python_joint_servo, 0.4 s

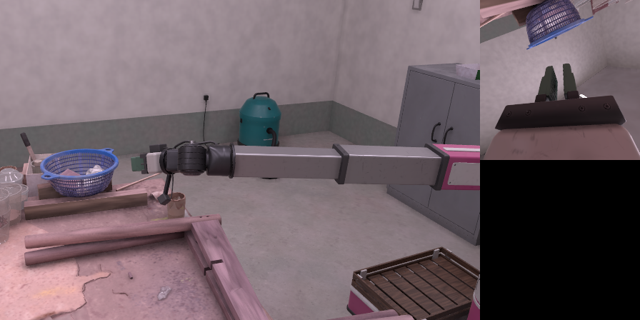R joints -73 93 260 266 -61 -42 79, 394 1121 193, 78 55 -29, -51 83 22, 14. Camera -810 1428 707, 83 -42 -37, -44 -90 5
arm.servo_j([-1.274, 1.616, 0.260, 0.266, -1.069, -0.734, 1.385])
arm.gripper.move(0.014)

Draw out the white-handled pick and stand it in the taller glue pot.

arm.servo_j([-1.276, 1.641, 0.274, 0.280, -0.820, -0.953, 1.731])
arm.gripper.move(0.018)
